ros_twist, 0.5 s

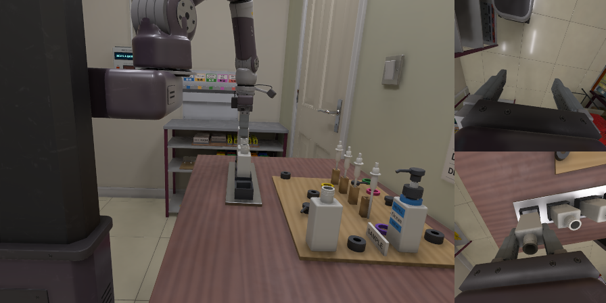R 403 -384 137, 0 0 -100, -100 4 0, 48. L 442 246 273, 0 0 -100, 0 100 0, 94. Base. Camera -554 -312 310, 97 -2 -25, -1 -100 4

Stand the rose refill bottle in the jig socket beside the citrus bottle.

right_twist: {linear: {x: 0.001, y: -0.002, z: -0.047}, angular: {x: 0.00, y: 0.00, z: -0.02}}
right_gripper: {position: 0.042}
left_twist: {linear: {x: 0.000, y: 0.000, z: 0.000}, angular: {x: 0.00, y: 0.00, z: 0.00}}
left_gripper: {position: 0.094}
cmd_vel: {linear: {x: 0.000, y: 0.000}, angular: {z: 0.000}}
